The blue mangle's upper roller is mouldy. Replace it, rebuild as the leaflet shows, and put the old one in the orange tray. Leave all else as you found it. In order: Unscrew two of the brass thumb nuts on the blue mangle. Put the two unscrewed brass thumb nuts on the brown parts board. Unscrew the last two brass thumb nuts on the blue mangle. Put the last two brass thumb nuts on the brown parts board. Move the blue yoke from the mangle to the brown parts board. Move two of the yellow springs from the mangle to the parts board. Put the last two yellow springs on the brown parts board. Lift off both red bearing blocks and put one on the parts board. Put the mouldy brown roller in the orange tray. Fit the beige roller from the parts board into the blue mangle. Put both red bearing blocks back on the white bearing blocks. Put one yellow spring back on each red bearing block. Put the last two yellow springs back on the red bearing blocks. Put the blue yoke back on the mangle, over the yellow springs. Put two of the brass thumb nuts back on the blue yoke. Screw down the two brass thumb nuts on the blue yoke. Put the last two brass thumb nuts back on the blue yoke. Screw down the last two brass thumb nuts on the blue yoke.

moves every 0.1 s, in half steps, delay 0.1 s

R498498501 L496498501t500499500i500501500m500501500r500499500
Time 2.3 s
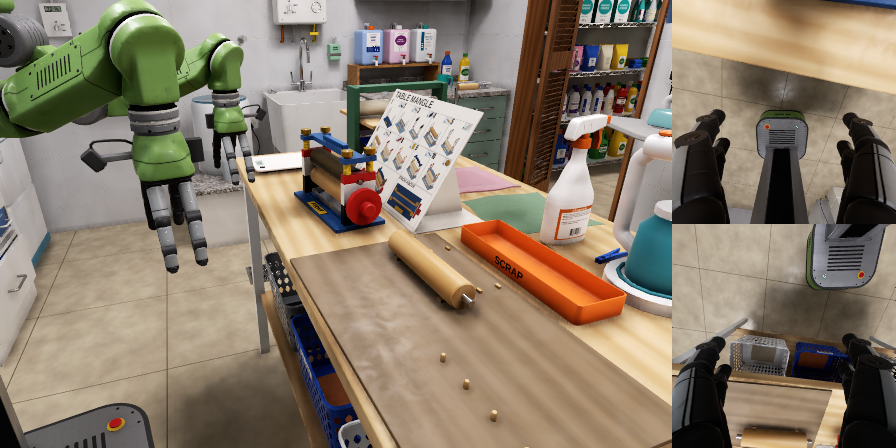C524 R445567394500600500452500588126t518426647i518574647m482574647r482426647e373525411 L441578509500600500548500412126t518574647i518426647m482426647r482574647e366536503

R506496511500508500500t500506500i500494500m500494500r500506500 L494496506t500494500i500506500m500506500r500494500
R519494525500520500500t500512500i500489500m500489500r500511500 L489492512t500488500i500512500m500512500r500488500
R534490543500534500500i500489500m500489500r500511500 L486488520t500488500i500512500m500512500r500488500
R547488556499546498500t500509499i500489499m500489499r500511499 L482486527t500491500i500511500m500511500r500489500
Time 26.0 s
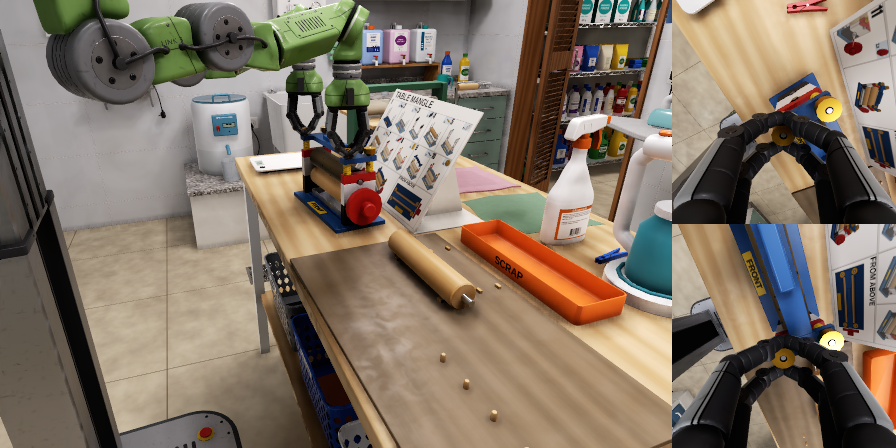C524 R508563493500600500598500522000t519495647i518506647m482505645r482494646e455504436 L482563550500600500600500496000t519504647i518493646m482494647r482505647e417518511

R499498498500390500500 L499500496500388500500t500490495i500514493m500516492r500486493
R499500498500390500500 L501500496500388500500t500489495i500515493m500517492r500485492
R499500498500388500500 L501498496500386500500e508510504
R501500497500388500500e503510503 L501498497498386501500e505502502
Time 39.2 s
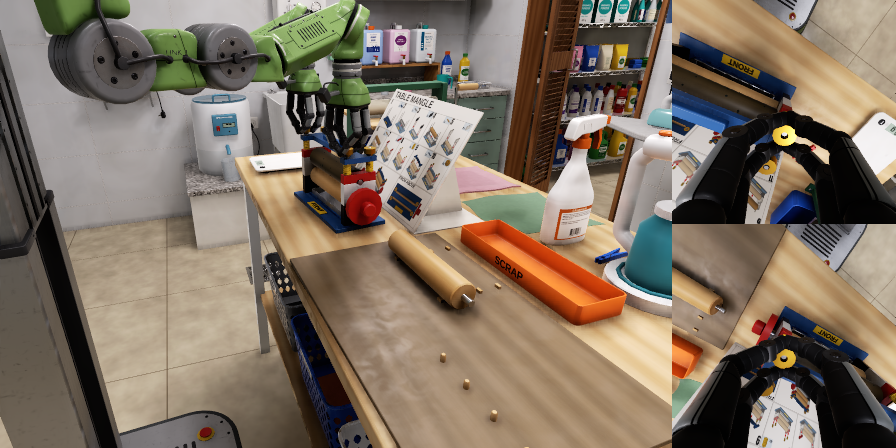C524 R507562493500600500413500548000t519498644i518505646m482502644r482496645e456511437 L482563550500600500419500559000t519507646i518499644m482493647r482504646e418523512

R501498497500392500500e503506503 L499498498498392501500e501494502
R499498498500390500500e503498501 L499498498500392500500e503496501
R499498498500390500500e501496502 L499498498500392500500e503500501
R499498498502392499500e503496501 L499498496500392500500e503500501
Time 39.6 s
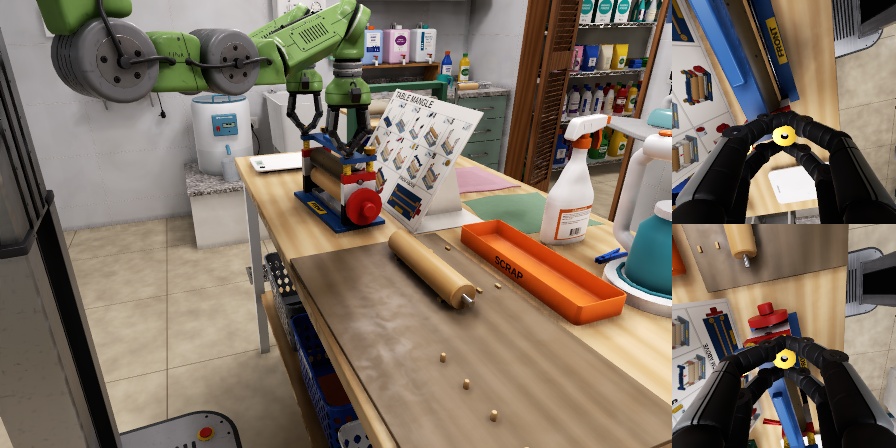C524 R508562493499600500405499470000t519498644i518504646m482503645r482497645e456513437 L482563550500600500402500483000t519507646i518499644m482493647r482504646e418523512

R499498498502392499500 L499498496500392500500e503498501
R499498496500390500500 L499498496500392500500
R499498498500398500500 L499498496500398500500
R501496497502436499500 L499494498500436500500
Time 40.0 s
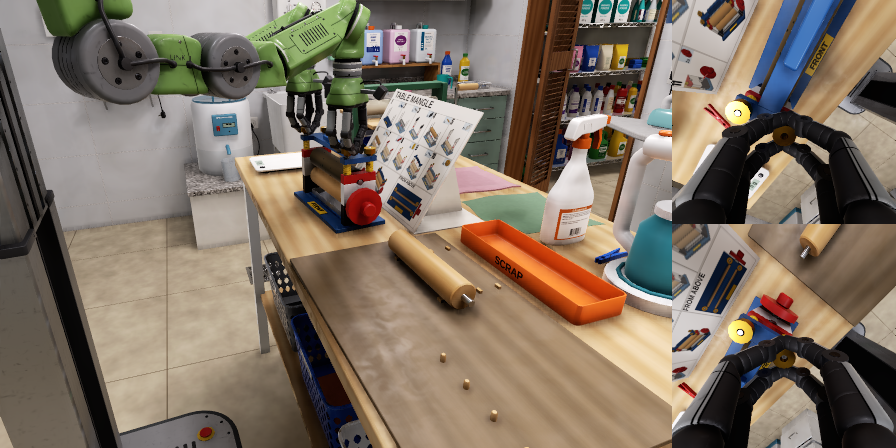C524 R508562493500600500456499410000t519497644i518504645m482502645r482496645e456514437 L482563550500600500444500417000t519506646i518499644m482493647r482504646e418523512

R501492497 L499492498
R499490496 L499490496500496500500t499492497i500508496m500514494r500488495
R499490496 L499490496t499494497i500506497m500512495r500491496
hold
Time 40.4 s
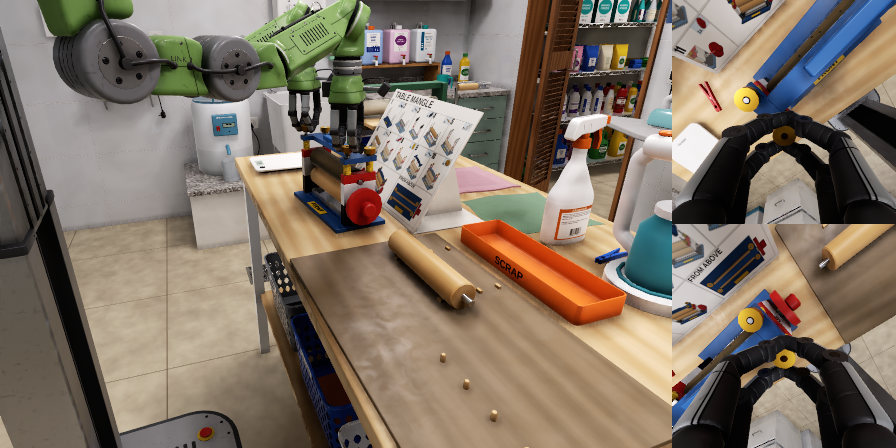C524 R508561493500600500474500404000t519497644i518504645m482502645r482496645e456515437 L482561550500600500461500408000t519506646i518499644m482493647r482505646e419524512

R499496498t500506498i500490495m500491496r500509496 Lt500494497
Rt500505499i500492496m500493497r500507497
Rt500504498m500494497
Rt499504498
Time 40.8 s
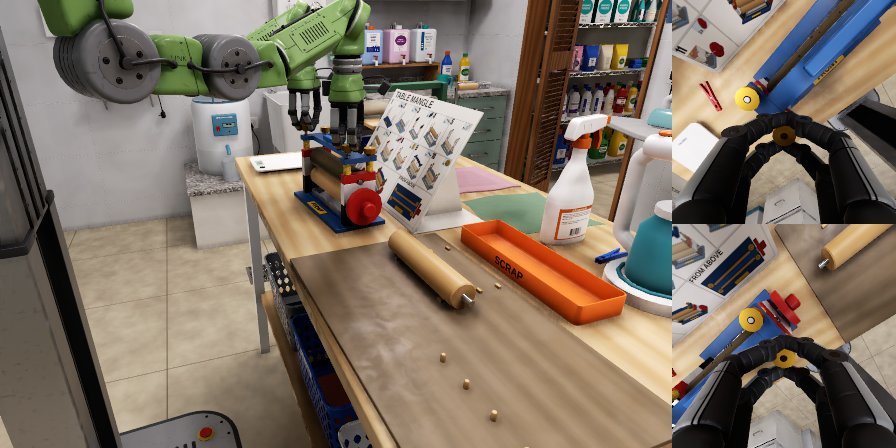C524 R508560493500600500473500404000t519498645i518504646m482502645r482496645e456515437 L482561550500600500461500408000t519506646i518498644m482493647r482505646e419523512

Rt499505498i500491496m500493497
R499492498 L499492498
R499476498 L499476498
R504470488500506500500i500491496 L500468487500508500500
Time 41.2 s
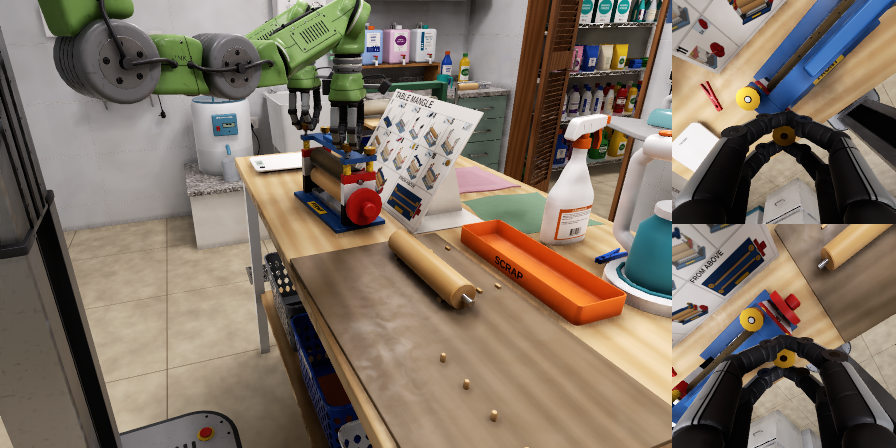C524 R508559493500600500473500404000t519498646i518504646m482502645r482496645e457515437 L482560550500600500461500408000t519506646i518498645m482494647r482505646e419523512

R512474468500518500500 L502472470500518500500
R521490446500534500500e503496490 L504490446500532500500e492484477
R530508428500548500500m500493497r500509497 L505508424500544500500
R537520417500554500500t499506497i500490495m500492496r500509496 L507518413500552500500t499494497i500508497r500489495
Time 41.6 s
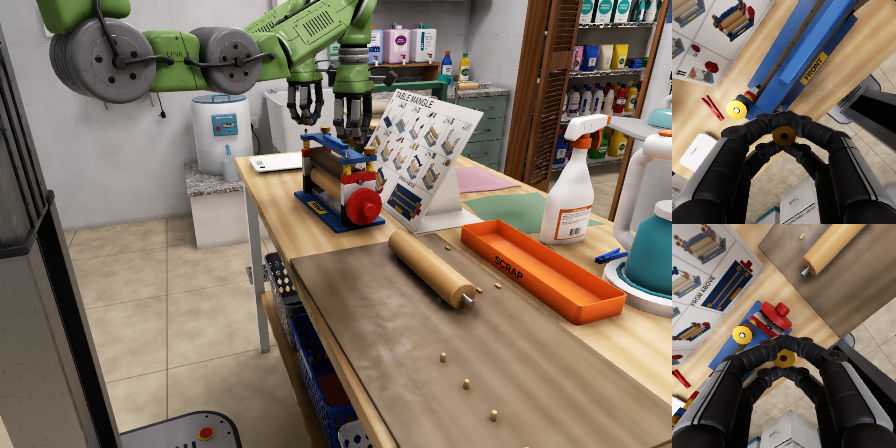C524 R512555485500600500456500410000t519498646i518504646m482502645r482496645e457512434 L483556542500600500445500416000t519506646i518498644m482494647r482505646e418519510

R540522414500556500500t499507497i500488495m500491496r500511495 L509522410500554500500i500507497r500490495
R540522416500558500500t499508496i500487493m500489494r500512493 L509522412500554500500
R538522416498558501500i500486493m500488494r500513493 L508524414500554500500
R537522417498556501500t499509496 L506524415498554501500t500494498
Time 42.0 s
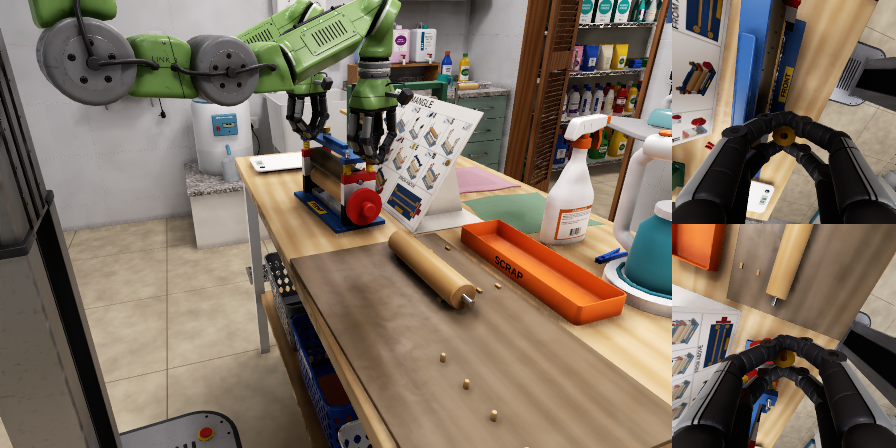C524 R520561467500600501423500436000t519498646i518504646m482502645r482496646e458515426 L485561523500600501417500444000t519506646i518498645m482493647r482505646e415522502

R537520417499556498500 L506522415497554499500
R537520417499556498500i500486493 L506522415499554498500t500494497r500489495
R537520417499556498500t499509495m500488494 L507522413500554500500
R537522419500556500500t499504497i500491496m500494497r500508497 L507522413498554501500
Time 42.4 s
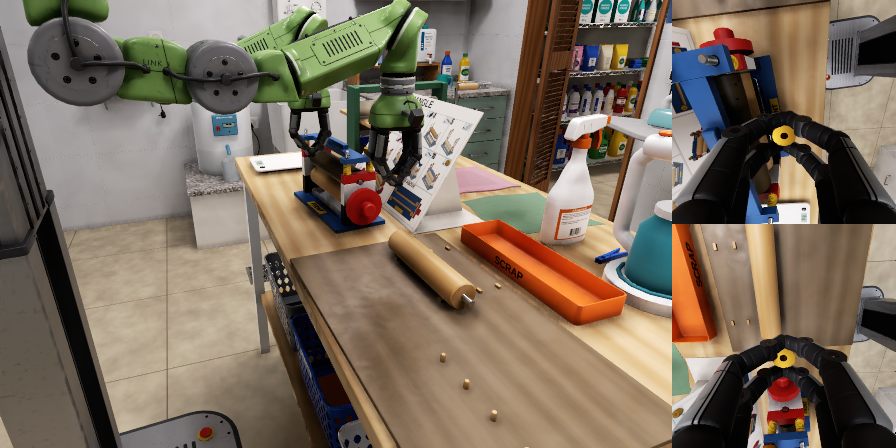C524 R529566450500600501403500474000t519498646i518504646m482501645r482496646e459516419 L487566505500600501402500482000t519506646i518498645m482494647r482505646e413525497

R537524419498558501500t499505497 L508522414497554499500r500490496
R537528419497558499500t499509496i500485493m500488494r500514494 L507528417497554499500t500493497i500508496m500513494r500489495
R537532419499556498500t499509496i500487493m500488494 L507532417500554500500t500492497i500510495m500515493r500487494
R537538417499556498500t499506497i500489495m500491496r500510495 L506538415500554500500t499491496i500511495m500516492r500485493
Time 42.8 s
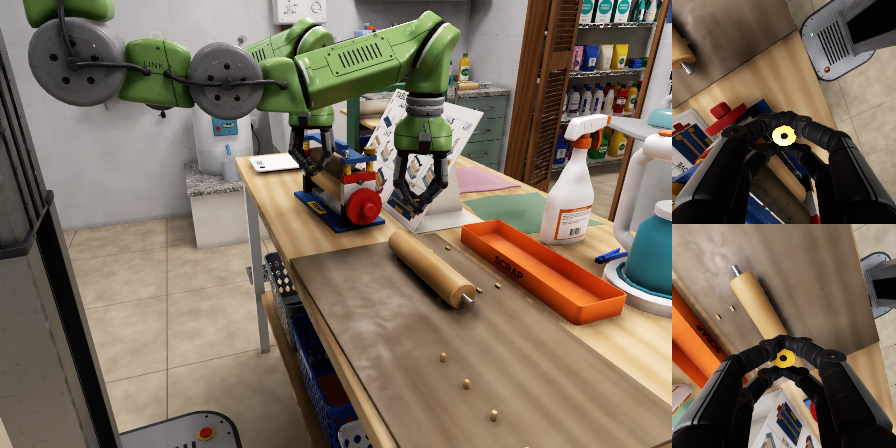C524 R538572432499600500401499517000t519497646i518503646m482502645r482496646e463517413 L489573486500600500403499523000t519506646i518498645m482494647r482505646e414527492

R537540419499556498500t499503498i500494497m500495498r500506497 L506540415497554499500
R537542419499556498500t499510495i500485492m500487493r500514492 L506542415497554499500
R537540419499556498500t499506497i500490495m500492496r500510495 L506542415497554499500i500512494
R535540420497556499500t499507497i500489495m500491496r500511495 L507544417497552499500
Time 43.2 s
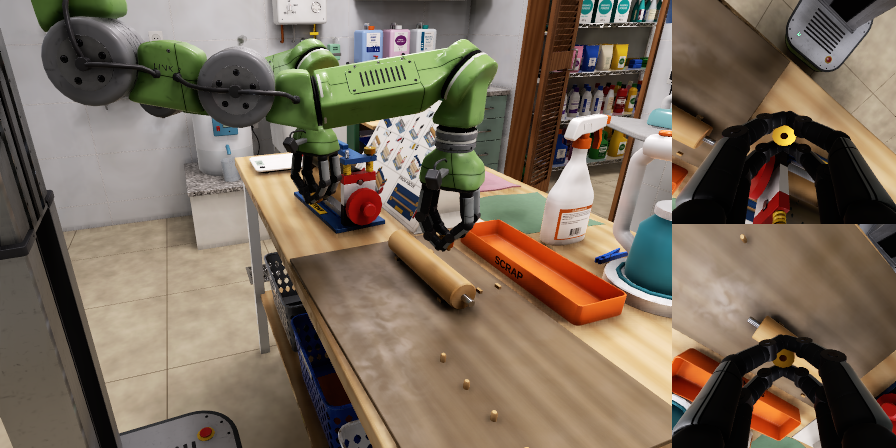C524 R546581414499600501417499556000t519497646i518503646m482501645r482495646e469518407 L491582467499600501420499560000t519506646i518498645m482494647r482505646e417529486

R535542420497556499500t499510495i500485493m500488494r500515493 L507546417497552499500
R537548423499556498500t499506497i500490495m500492496r500510495 L506550420497552499500
R534554429499552496500t499504498i500493497m500494498r500507497 L506554426499548498500
R527550439499542496500 L505550441499538498500
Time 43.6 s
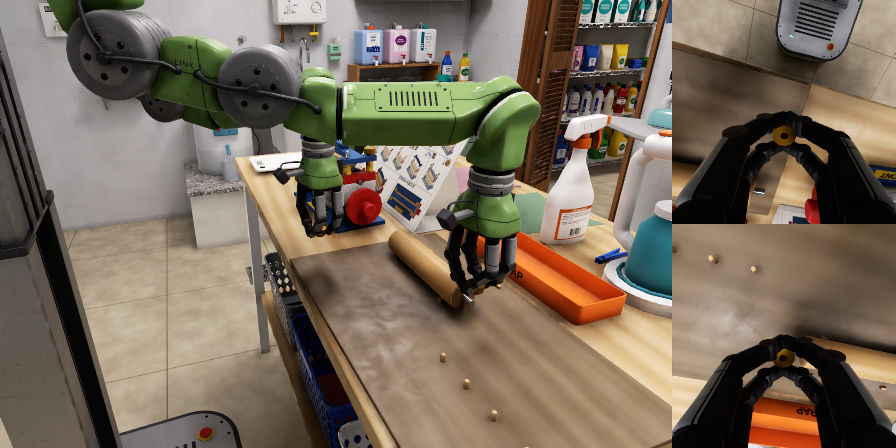C524 R555592397499600501448499585000t519497646i518503646m482502645r482496646e478517400 L493593449499600501449499586000t518506646i518498645m482494647r482505646e422531479

R519538457499530498500t499506497i500491496m500492496r500509496 L503538461497528499500
R509528478499518498500t499504498i500493497m500495497r500507497 L499530479497516497500
R501526496 L498526494
R497524503t499505498i500492496m500493497r500509496 L496524501
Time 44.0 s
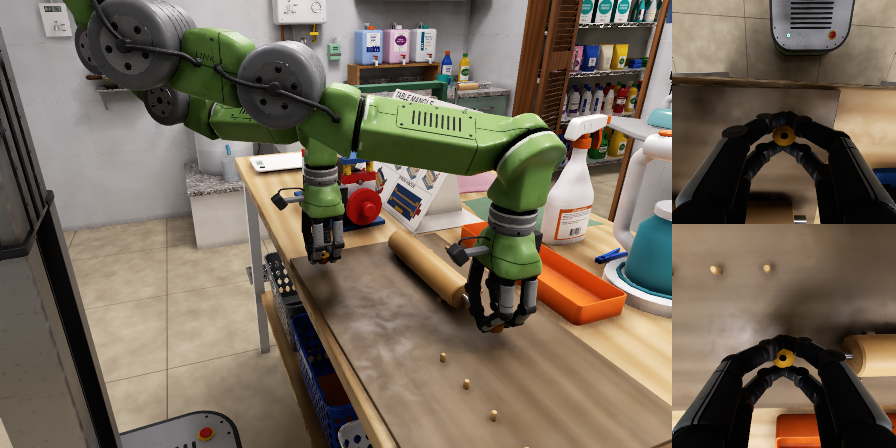C524 R559601388499600501466499594000t519497646i518503646m482502646r482496646e485516396 L494602441500600501466499594000t518506646i518498645m482494647r482505646e425531475

R497518503i500491496 L497520503
R496512501i500492496m500493497r500508496 L497514503t500494497i500507497m500512495r500490495
R496504501499500498500t499504498i500494497m500495498r500506497 L498504501500500500500
R496502501t499502499i500496498m500497498r500504498 Lt500495498i500505498m500509496r500492496
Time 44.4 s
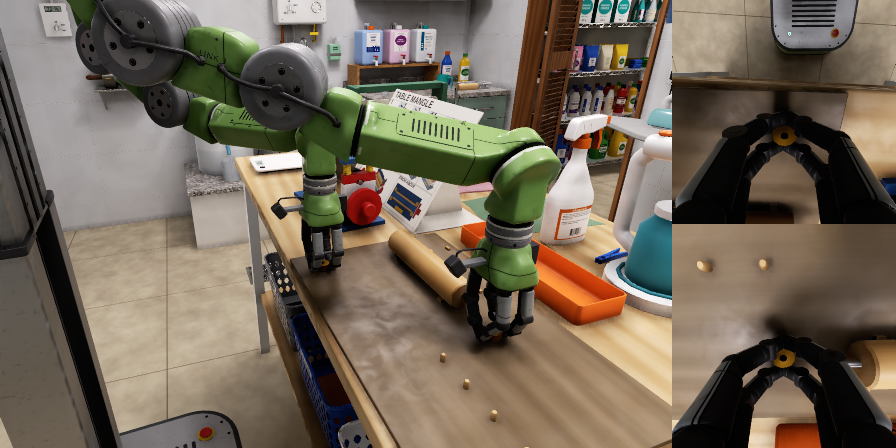C524 R559604389500600501465499594000t519497646i518503646m482502646r482496646e486517395 L494605441500600500465500594000t519506646i518498645m482494647r482505646e425532474

Rt499495500i500504500m500505500r500497500 Lt500502499i500496499m500501498r500500498
Rt499488500i500512500m500513500r500489500 Lt500509500i500487501m500491500r500509500
Rt499485501i500515501m500516502r500487501 Lt500512501i500484502m500488501r500512501
Rt500487501i500515501m500516502r500486501 Lt500511501i500484502m500488501
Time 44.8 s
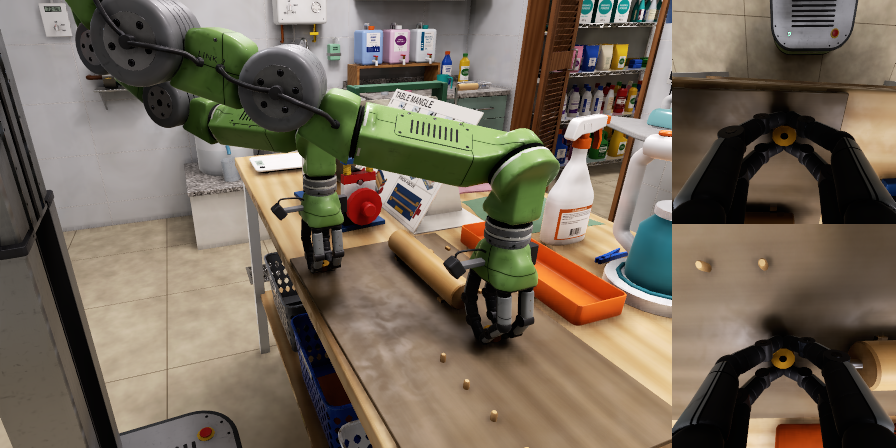C524 R559605389500600500465500594002t518490646i518508646m482508645r482491646e486517396 L494605441500600500465500594001t519510645i518493645m482492645r482509645e425532474

Ri500507501m500508501r500492501 Lt499509501i500491501m500490501r500509501
R496498501t500496500m500503500r500497500 L497502503i500496501m500492501r500507501
Lt499504501r500506501
Rt500501500r500501500 L497502503t500501500i500501500m500499500r500501500
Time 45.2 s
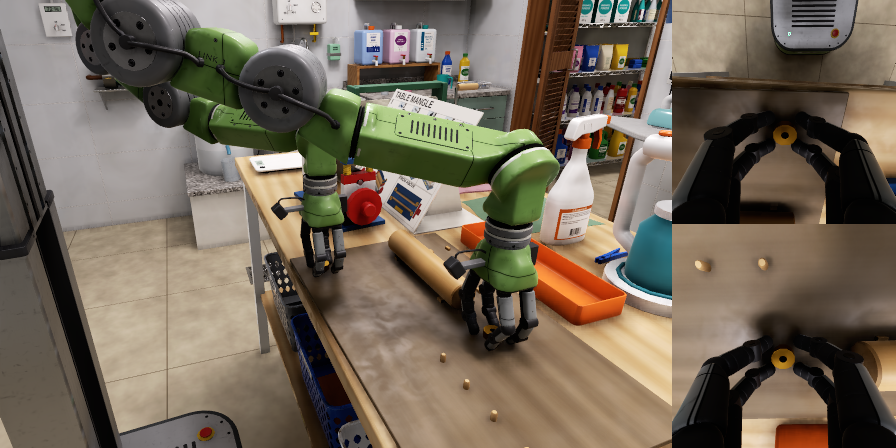C524 R559605389500600500465500594022t518480647i518518647m482518647r482481647e486517396 L495605441500600500465500594022t518520646i518482646m482482646r482518646e425532474

Rt500502500 Lt500495499i500506498m500507498r500493498
Lt501490497i500512496m500514496r500486496
Lt500489497i500514495m500516495r500484495
Lt500501501i500495502m500496502r500505502
R498490501 L498490501
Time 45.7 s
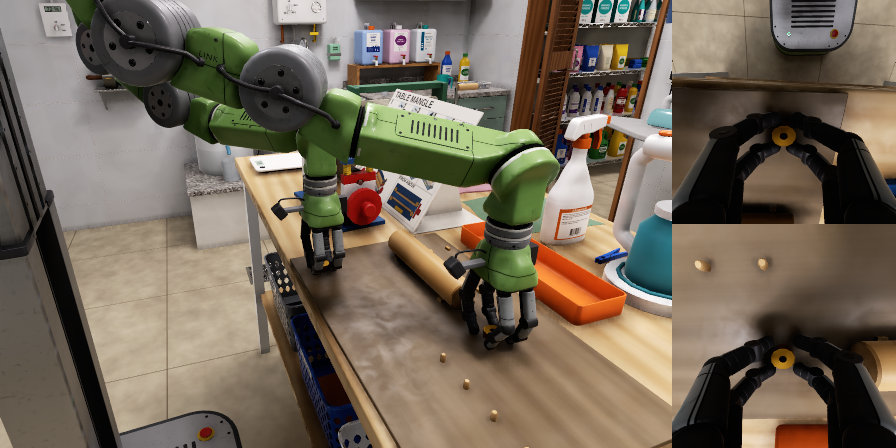C524 R559605389500600500465500594020t518482647i518518647m482518647r482482647e486517396 L494605442500600500465500594005t518512644i518491643m482492643r482508643e425532474

R496478501 L498478501t500508503i500487504
R496468501 L498470501t500503501i500495501m500495501
R496464501 L496466501
R494458508500506500500 L497458510500506500500
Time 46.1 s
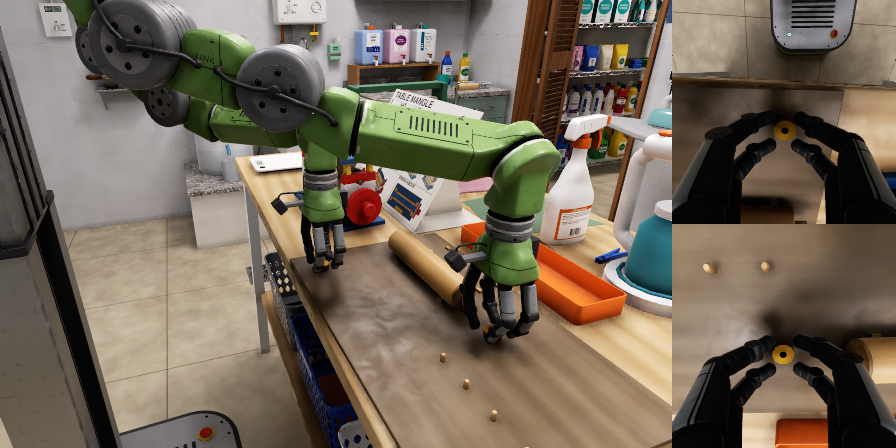C524 R559602389500600500465500594020t518482647i518518647m482518647r482482647e484517396 L495602441500600500465500594021t518518647i518482647m482483647r482517647e425532475

R491450522500516500500 L497450522500516500500
R483444542500530500500 L498446541500532500500
R476438564501546502500 L497440565500550500500
R470436576501556502500 L498436579500560500500
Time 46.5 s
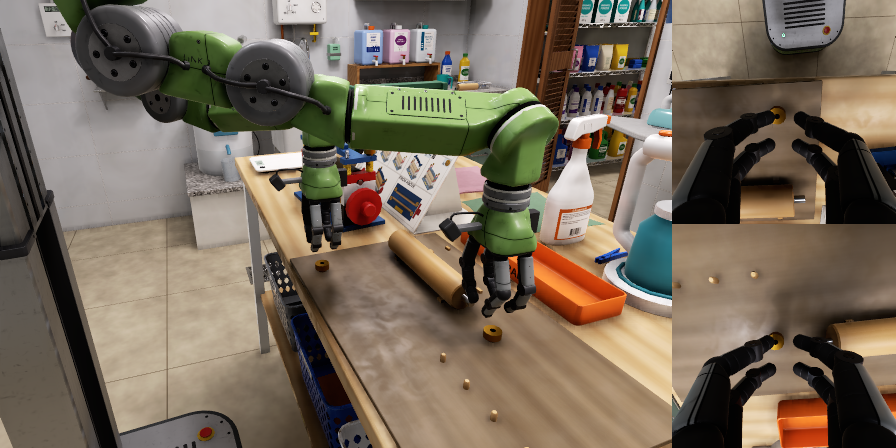C524 R558592393501600500477500597020t518482647i518518647m482518647r482482647e480515398 L495592446500600500477500597020t518518647i518482647m482482647r482518647e423530477

R469436581501560502500 L498436584501564502500
R469436581501560502500 L498436584503566501500
R471436580501560502500 L499436583503566501500
R470436578501560502500e485474531 L499438581503564501500
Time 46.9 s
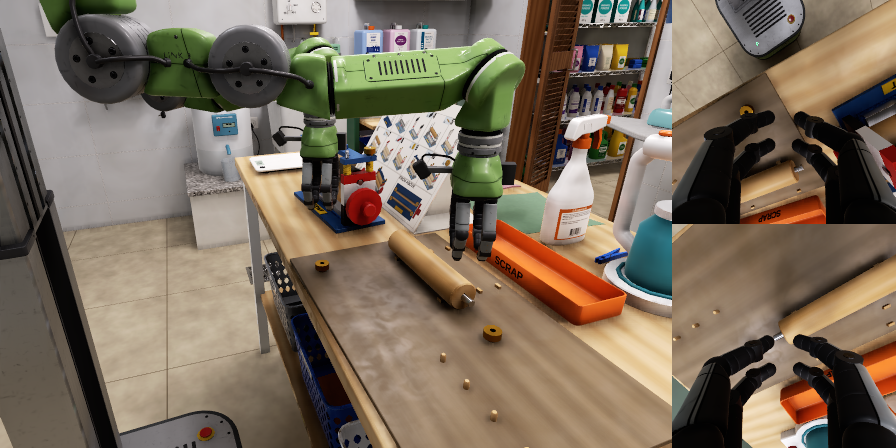C524 R552578410501600500520500598020t518482647i518518647m482518647r482482647e474511405 L494578463501600499524500597020t518518647i518482647m482482647r482518647e420525484

R471436580501560502500e487476530 L499436583502564499500
R469436581501560502500e489472529 L498438584500566500500
R470436583503562501500e492474531 L498438584501566502500
R470448583503562501500e494482530 L498448585503566501500
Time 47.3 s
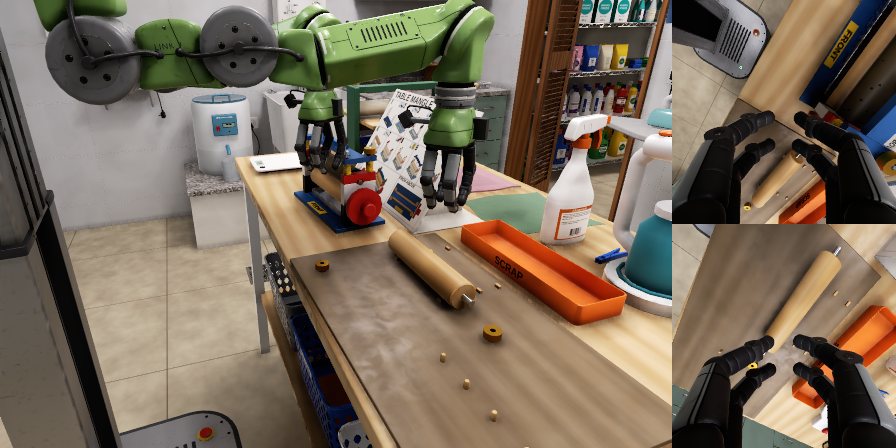C524 R546564426501600500560500580020t518482647i518518647m482518647r482482647e469505411 L494565480501600499566500575020t518518647i518482647m482482647r482518647e418517489

R470464583501562502500e496486531 L499464587502568499500e507480525
R468480583501564502500e497492533 L499480587502568499500e509494526
R470490583501564502500e497494533 L498490585503568501500e509496526
R470494583501562502500e497492533 L498492585502568499500e511494526
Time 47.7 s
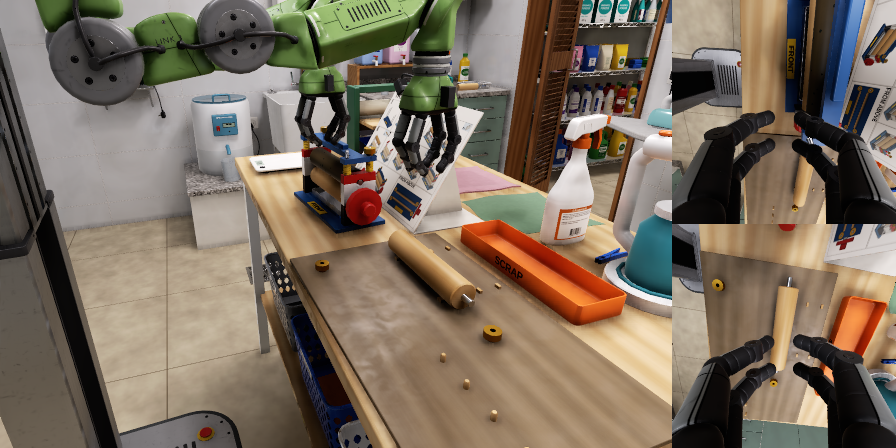C524 R539556444501600500590500545020t518482647i518518647m482518647r482482647e467503418 L494557499500600499594500535020t518518647i518482647m482482647r482518647e419511495

R470494583500562500500e497496535 L498494584500568500500e510494528
R469492581502562499500e497494535 L498494584502568499500e512488528
R467494582502562499500e500496536 L498492584502568499500e514488529
R469494581502562499500e501500538 L498494584502568499500e515488531
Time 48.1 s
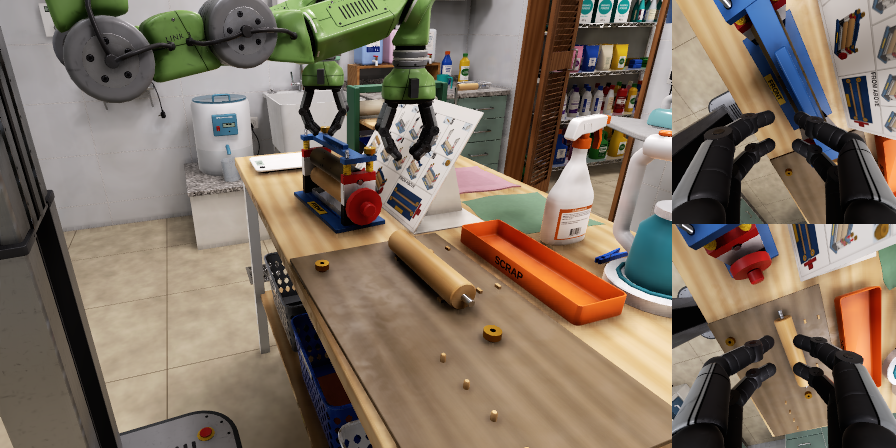C524 R533555462500600499600500499020t518482647i518518647m482518647r482482647e466501425 L495555517500600500599500484020t518518647i518482647m482482647r482518647e421510501

R469494581502562499500e503498539 L498494585502568499500
R471492580502564499500e504494541 L498494584502566499500
R470494578500564500500e505492543 L498494584501566497500
R470494576500560500500e505490543 L498494579499566498500
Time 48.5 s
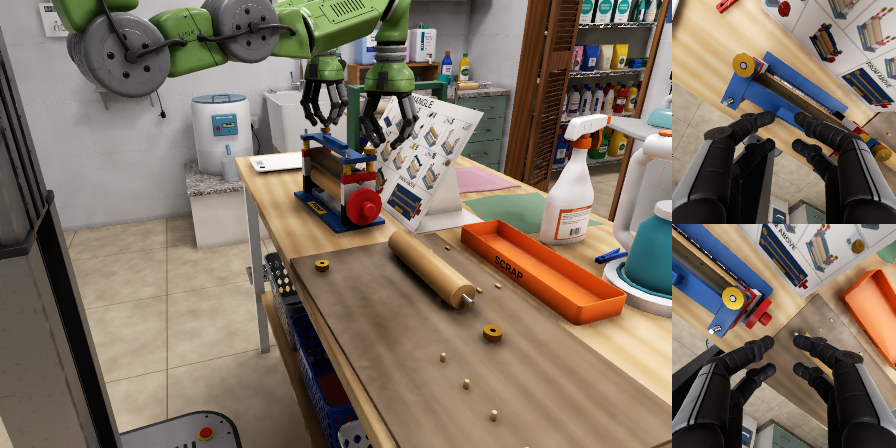C524 R527554480500600500589500454020t518482647i518518647m482518647r482482647e465501433 L494554536499600500579500439020t518518647i518482647m482482647r482518647e424505508

R471494574502556499500e502490542 L499492577502562499500
R475496562502548499500e504494535 L499494564502552499500
R481496543502536499500e504498528 L496496544502538499500e513498525
R489494523502522499500 L498494524501522497500
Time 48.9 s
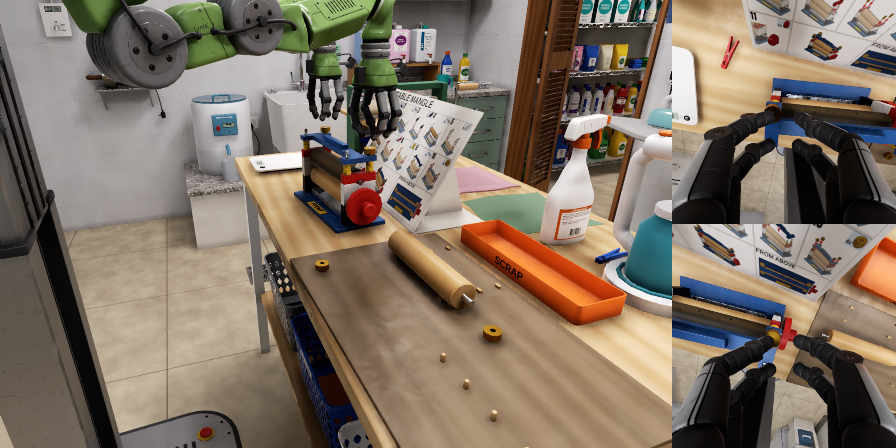C524 R521553495500600499563499422020t518482647i518518647m482518647r482482647e466499442 L494554552499600499545500410020t518518647i518482647m482482647r482518647e427500516

R496496506 L498496505502510499500
R497496499 L499494496502502499500
hold
hold
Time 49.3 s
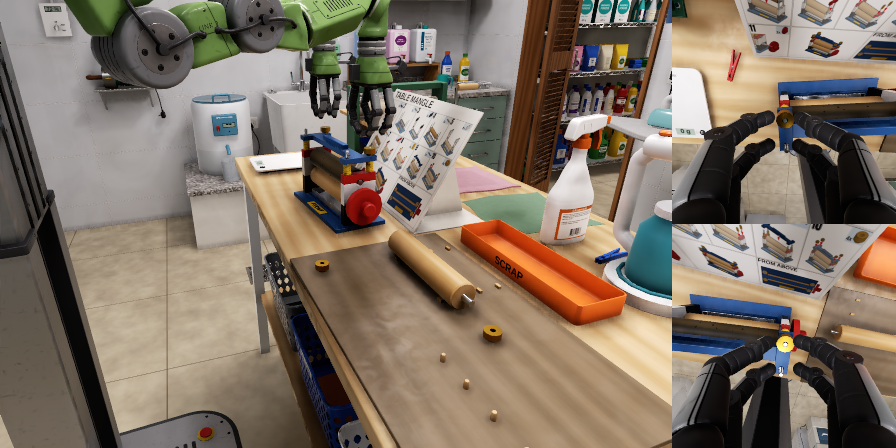C524 R520553499500600500555499417020t518482647i518518647m482518647r482482647e466498444 L494553556500600500535500406020t518518647i518482647m482482647r482518647e428501517

hold
hold
R499502496
hold
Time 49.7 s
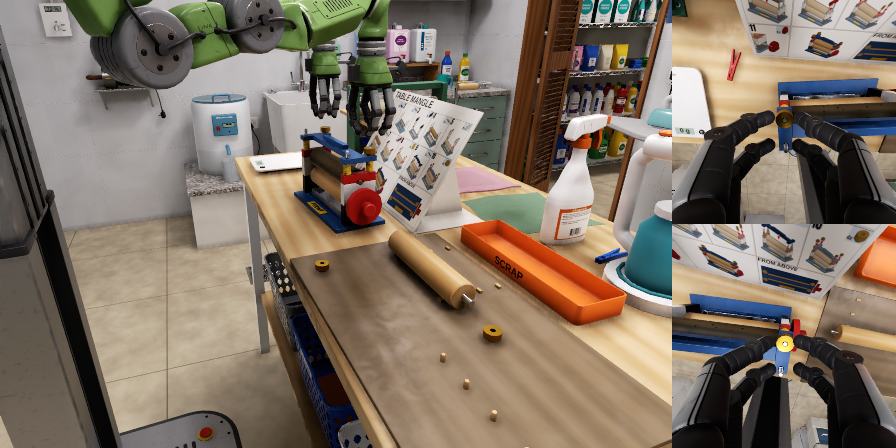C524 R520553499500600500555500417020t518482647i518518647m482518647r482482647e466498444 L494553556500600500535500406020t518518647i518482647m482482647r482518647e428501517

hold
hold
R497502497 L499502498
L499502498
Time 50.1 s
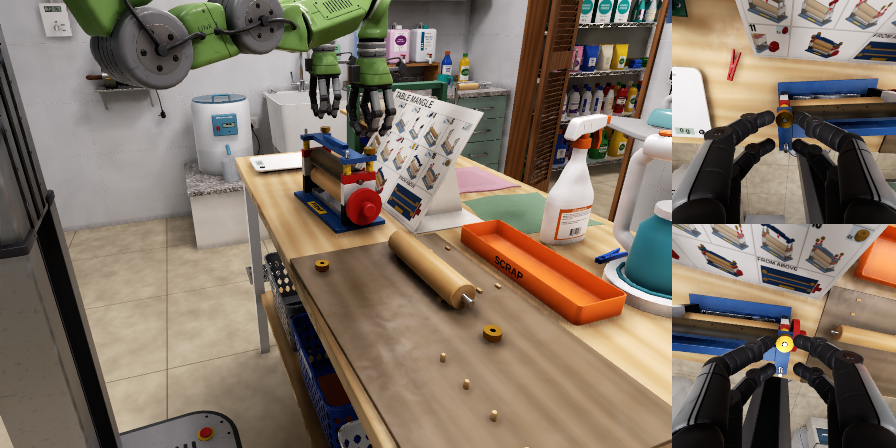C524 R520553499500600500555500417020t518482647i518518647m482518647r482482647e466498444 L494553556500600500535500406020t518518647i518482647m482482647r482518647e428501517

R499500498
hold
L497498497
R497510497 L497510497
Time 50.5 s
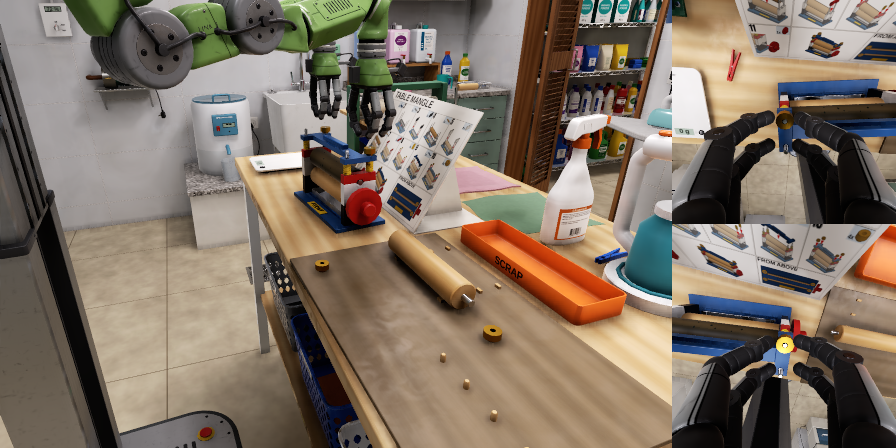C524 R520554499500600500555500417020t518482647i518518647m482518647r482482647e466499444 L494554556500600500535500406020t518518647i518482647m482482647r482518647e428501517

R496534495 L496534495
R498546494 L495546493
R499540496 L496540495
R499524496 L497524497
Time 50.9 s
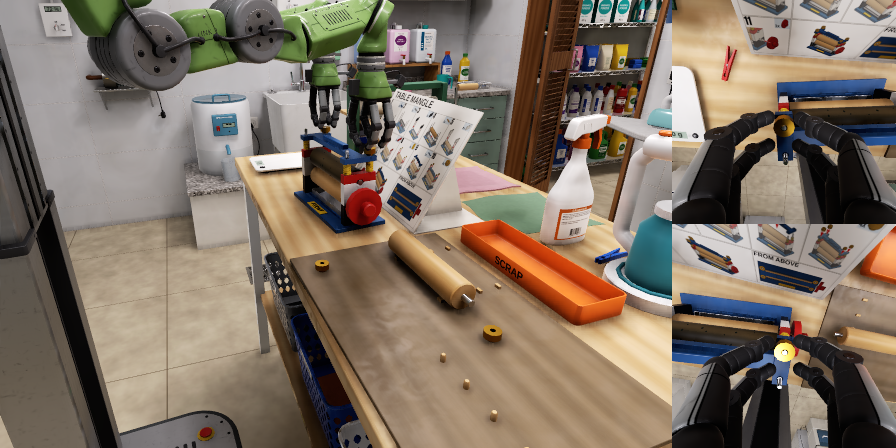C524 R520561499500600499555500417020t518482647i518518647m482518647r482482647e465502444 L494561555500600500535500406020t518518647i518482647m482482647r482518647e427505517

R497510497 L497510499
hold
hold
Rt500505500i500494500m500495500r500505500 Lt500495500i500505500m500505500r500495500
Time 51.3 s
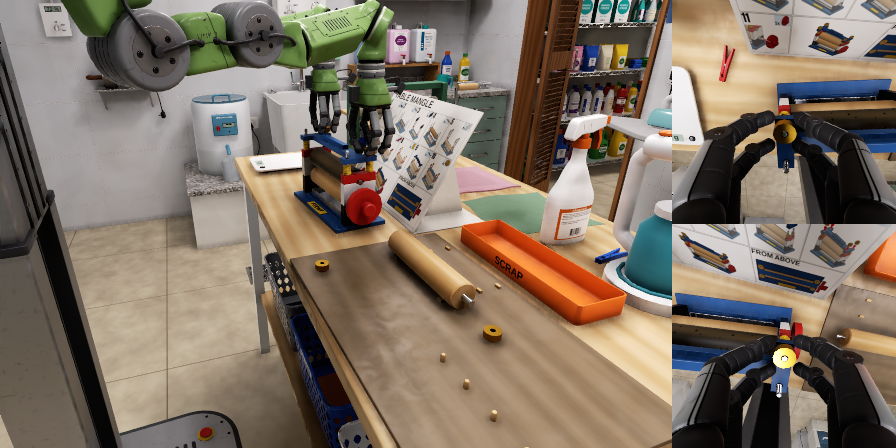C524 R520563499500600500555500417020t518482647i518518647m482518647r482482647e465503444 L494563556500600500535500406020t518518647i518482647m482482647r482518647e427506517

L499498496
Rt500505500i500494500m500495500r500505500 Lt500495500i500505500m500505500r500494500
Rt500505500i500494500m500495500r500506500 Lt500495500i500505500m500505500r500494500
Rt500505500i500494500m500495500r500505500 Lt500495500i500505500m500505500r500494500
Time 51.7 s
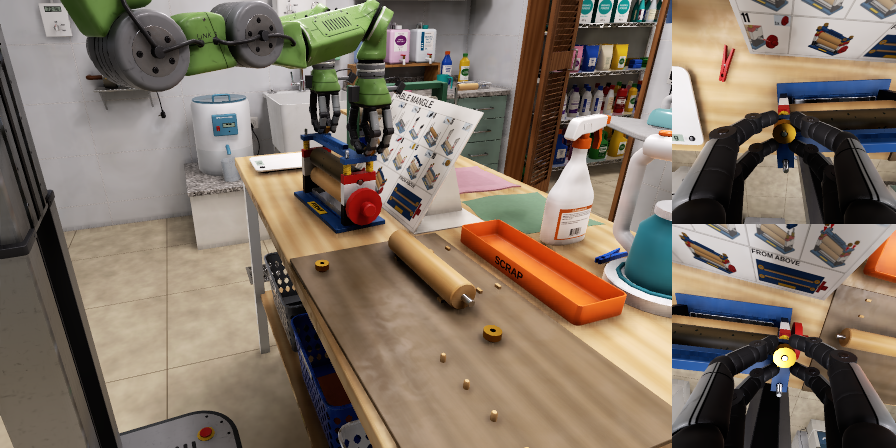C524 R520563499500600500555500417009t518487647i518513647m482514647r482487647e465503444 L494563555500600500535500406010t518513647i518486647m482487647r482513647e427506517

Rt500505500i500494500m500495500r500506500 Lt500495500i500505500m500505500r500494500
Rt500505500i500494500m500494500r500506500 Lt500495500i500505500m500505500r500494500
Rt500505500m500494500 Lt500495500i500505500m500505500
Rt500502499i500496498m500497498r500503498 Lt500498499i500503499m500502499r500497499
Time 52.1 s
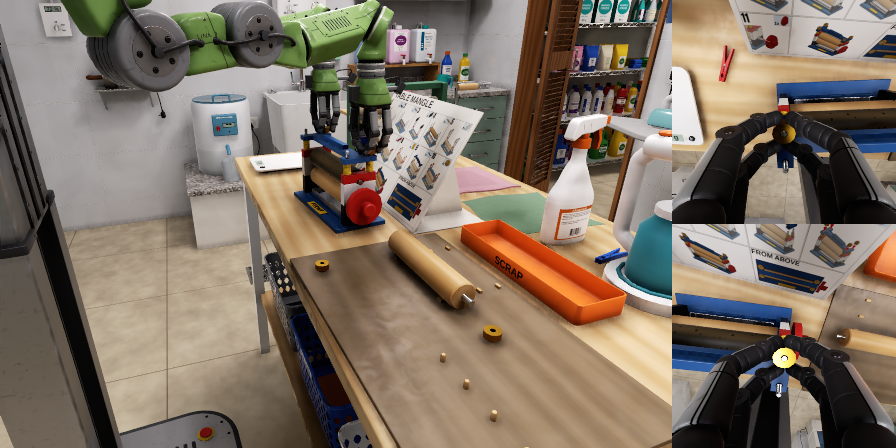C524 R520563498500600500555500417000t518493647i518507648m482509647r482493647e465503444 L494563555500600500535500406000t518508647i518491647m482492647r482507647e427506517

Rt500505497i500490495m500492496r500508496 Lt500494497i500508496m500508496r500491496
Rt500508495i500485492m500487493r500513493 Lt500491496i500512495m500512495r500487494
Rt500509495i500484492m500486493r500515493 Li500512495m500512495r500487494
Rt500509496i500484492r500515493
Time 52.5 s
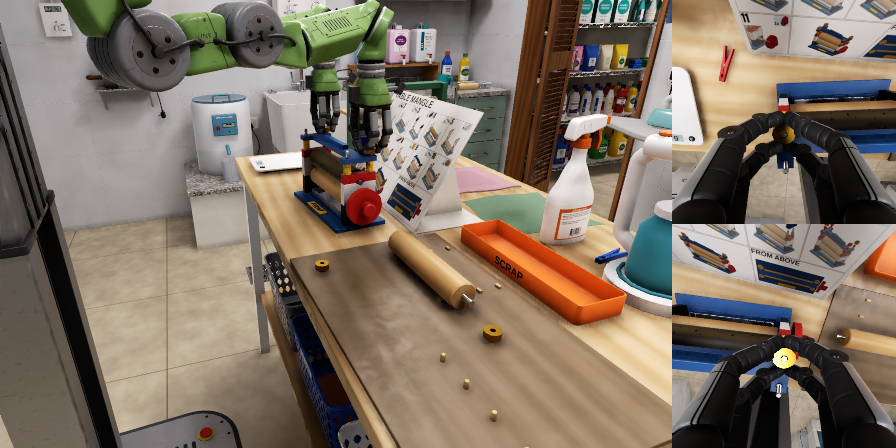C524 R520563498500600500555500417000t518494646i518506647m482506646r482494646e465504444 L494563555500600500535500406000t518505646i518493646m482494646r482505647e427506517

Li500510495m500512495r500487494
Rt500506497i500488494m500491496r500510495 Lt500494497i500511495m500513494r500485493
Lt500495497i500509496m500512495r500487494
Lt500494497i500511495m500513494r500485493
Ri500488495 Lt499492496i500513494m500515493r500484492
Rt500506498 Li500513493r500483491
R497494499 Lr500483492
hold
R497494499t500506497
Rt500507496i500486493m500489495r500512494
